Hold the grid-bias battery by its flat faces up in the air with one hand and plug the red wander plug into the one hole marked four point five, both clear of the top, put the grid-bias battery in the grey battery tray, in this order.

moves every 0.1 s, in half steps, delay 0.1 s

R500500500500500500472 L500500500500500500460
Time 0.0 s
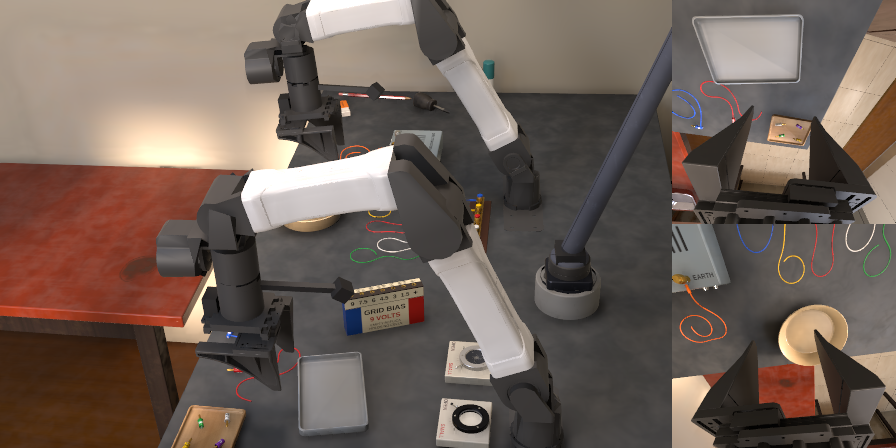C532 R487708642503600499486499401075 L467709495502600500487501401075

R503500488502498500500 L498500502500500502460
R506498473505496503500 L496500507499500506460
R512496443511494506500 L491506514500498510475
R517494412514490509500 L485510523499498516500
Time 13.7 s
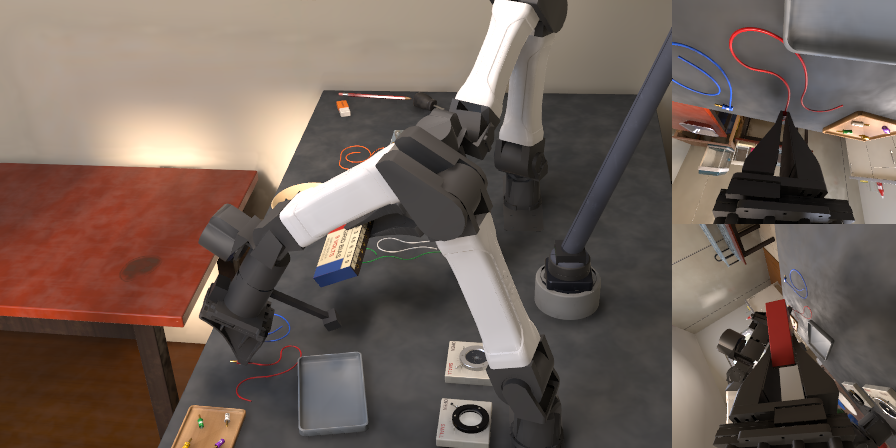C532 R492700564420536452545589492021 L450726524453588507496506400005

R425482468483510513500 L587410494521496476500
R410470460480510518500 L599420495522496472500
R410466450477506522500 L600420501524496472500
R417466437476500526500 L598412513525496477500
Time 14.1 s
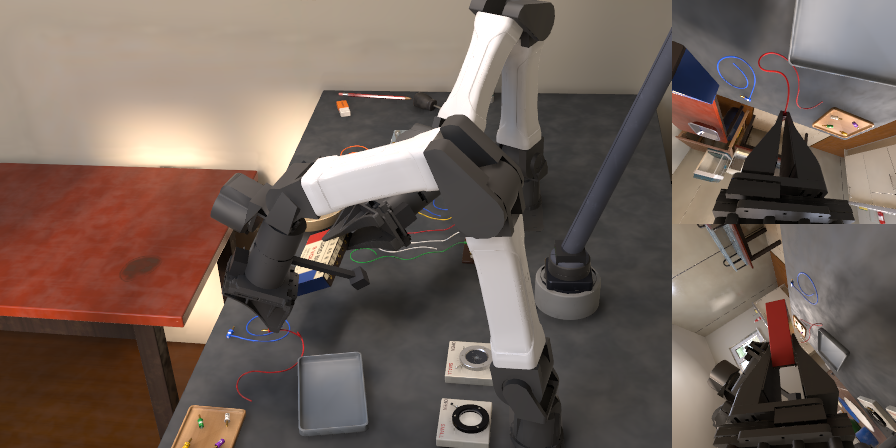C532 R479700559415528455539591484021 L467712523468593518500519402005

R444468417476490526500 L588406527528498485500
R472472400479482522500 L576410535528500492500
R491476410482482519500 L558426535524504495500
R504480425487484514500 L540444531517504497500
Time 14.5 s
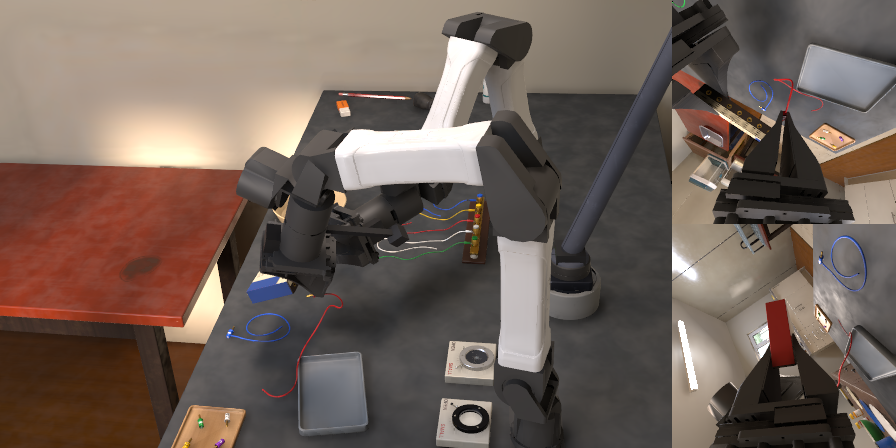C532 R471696543416510446528592473021 L484696528479592534503535407005

R506484452 L521466519
R503486474494494507500
hold
hold
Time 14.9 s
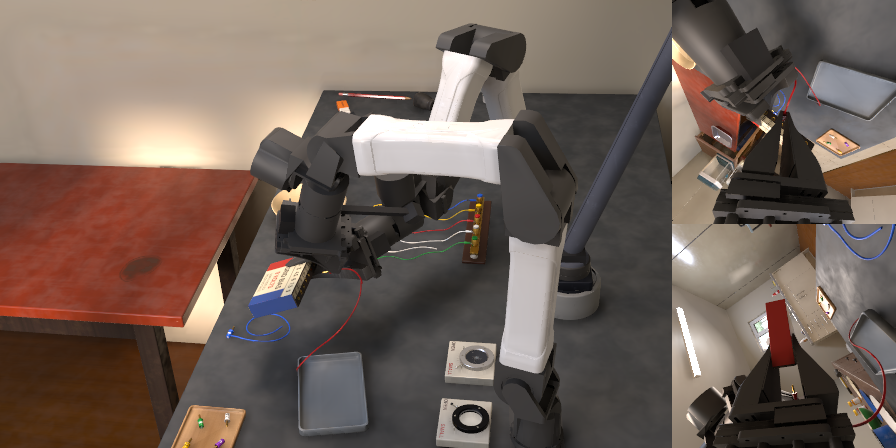C532 R472696538418507443527592473021 L486694530480591536503538407005

hold
hold
hold
L487500503503502497500
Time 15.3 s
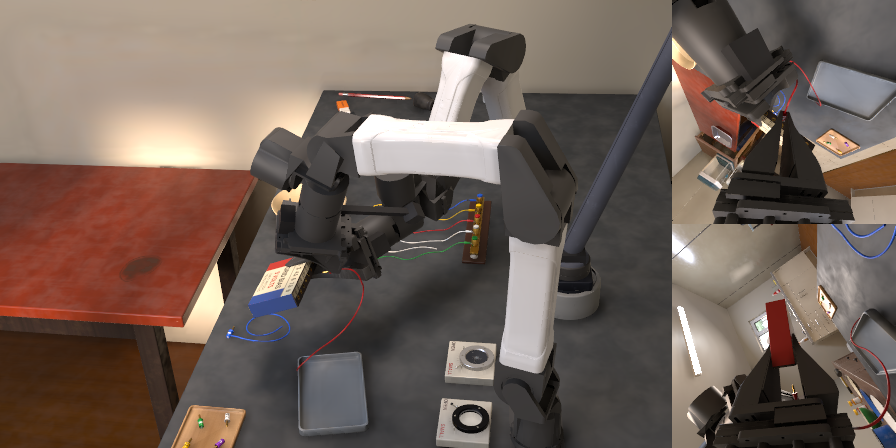C532 R472696538418506443527592472021 L486694530480591536503538407005

L471512500502502492500
L465518501
L469514500
L480506500500502498500
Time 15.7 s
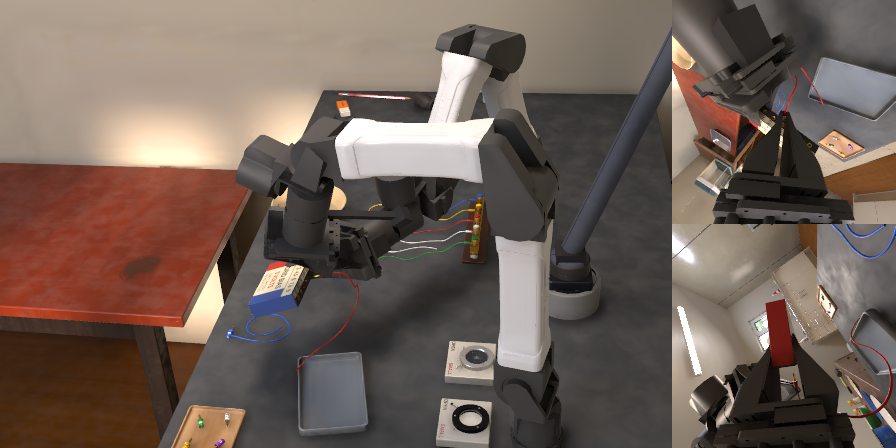C532 R472696538418506443527592472021 L481696530483592537503538407005

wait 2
L496498501
hold
R501486488497496503500 L494500499500498498500
R501486486499494506500 L491500496500496500500
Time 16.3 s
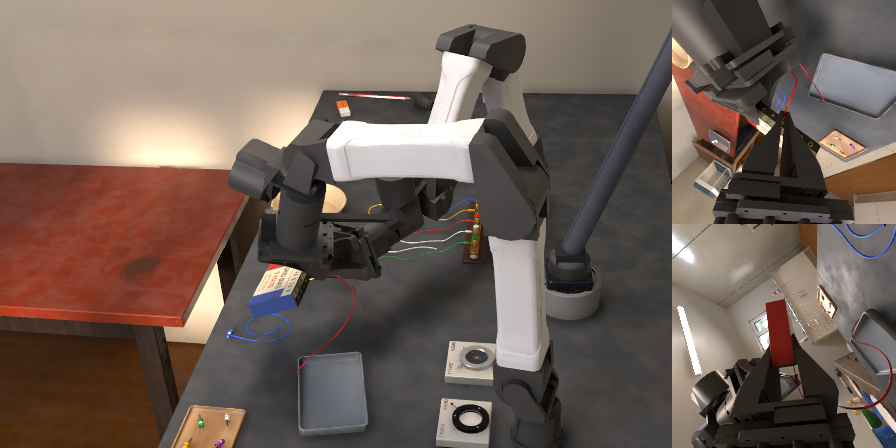C532 R472696538419506442527592472021 L480697530484592536503537407005

R501488486499492506500 L491500494498494500500
R504484482499492506500 L487500493498492502500
R514476470494486507500 L466498495498490510500
R522470462492482509500 L447496499500492518500
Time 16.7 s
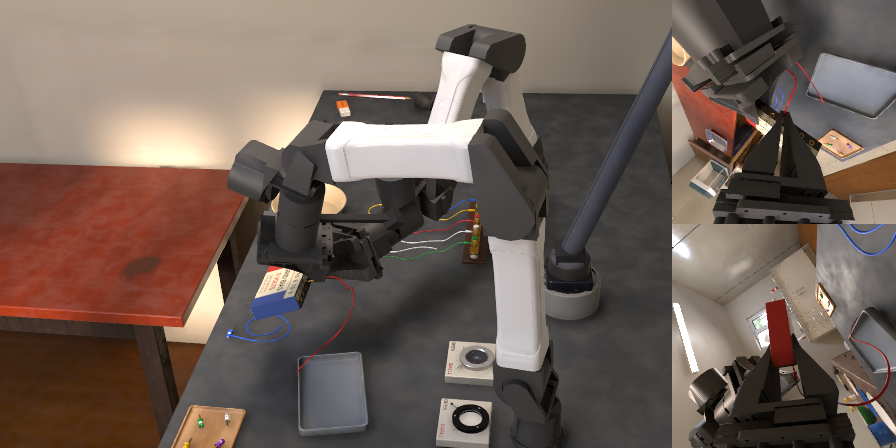C532 R472695537420506440527593474021 L479697529483592535506536407005

R523470460490482508500 L443496500500492520500
R522470462
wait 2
R533460450488476510500 L422496502502494527500
R546450436485468511500 L397494503501492535500
